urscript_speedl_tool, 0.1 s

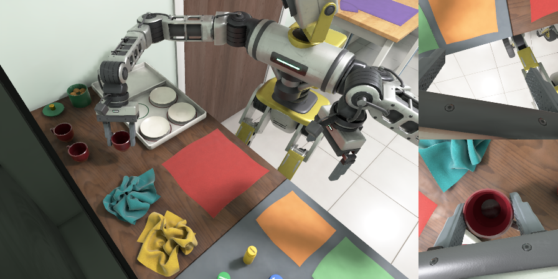R -234 657 538, 1 91 -41, -100 0 -4, 57. L 306 528 408, 0 100 0, -21 0 98, 110. Base. Camera 750, 4 76 65, 100 -5 0

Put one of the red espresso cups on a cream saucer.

speedl(in_tool([-0.119, -0.127, -0.061, 0.12, 0.01, -0.36]), a=5) # right
rq_move(131) # right
speedl(in_tool([0.000, 0.000, 0.000, 0.00, 0.00, 0.00]), a=5) # left
rq_move(0) # left
set_base([0.000, 0.000, 0.00])
